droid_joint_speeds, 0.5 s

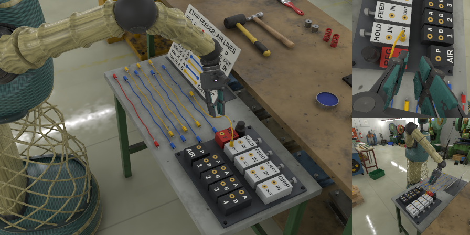R joints 122 21 31 97 -81 -69 -38, 791 -274 899, 6 -51 -86, -99 -13 1, 22. Torso joints 634. Base. Camera 432 -1489 2052, 12 72 -69, 99 -16 0

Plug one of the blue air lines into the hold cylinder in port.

[-0.17, -0.52, -0.18, -0.03, -0.24, -0.25, 0.41, 0.80, 0.002, 0.000, 0.000, 0.000]
